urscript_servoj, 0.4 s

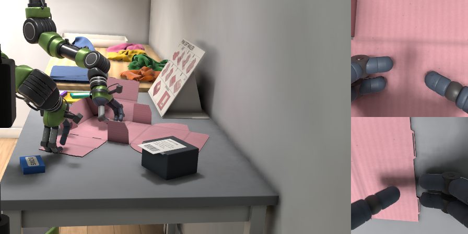R joints 23 14 68 47 -104 68, 499 -287 796, 0 21 -98, 3 -98 -21, 20, tips 0 -19 129, 12 18 130, -12 18 131. L joints -21 0 83 32 -51 85, 534 36 784, 48 8 -87, 0 -100 -9, 36, tips 0 24 125, 12 -25 130, -12 -32 127. Torso joints 697. Base. Camera 1167 -1415 1284, -26 92 -28, 95 29 7
servoj([0.4041, 0.2401, 1.1949, 0.8282, -1.8158, 1.1840]) # right
rq_move(215) # right
set_thumb([0.000, -0.019, 0.129]) # right
set_index([0.012, 0.018, 0.130]) # right
set_middle([-0.012, 0.018, 0.131]) # right
servoj([-0.3604, -0.0020, 1.4528, 0.5639, -0.8901, 1.4898]) # left
rq_move(183) # left
set_thumb([0.000, 0.024, 0.125]) # left
set_index([0.012, -0.025, 0.130]) # left
set_middle([-0.012, -0.032, 0.127]) # left
set_torso([0.697])
set_base([0.000, 0.000, 0.0000])

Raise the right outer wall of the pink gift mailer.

servoj([0.3713, 0.2546, 1.1251, 0.8289, -1.7557, 1.1666]) # right
set_index([0.012, 0.017, 0.131]) # right
set_middle([-0.012, 0.019, 0.131]) # right
servoj([-0.3560, 0.0043, 1.3981, 0.5815, -0.8603, 1.4584]) # left
rq_move(181) # left
set_thumb([0.000, 0.026, 0.128]) # left
set_index([0.012, -0.026, 0.130]) # left
set_middle([-0.012, -0.028, 0.130]) # left
set_torso([0.695])
set_base([0.000, 0.000, 0.0002])
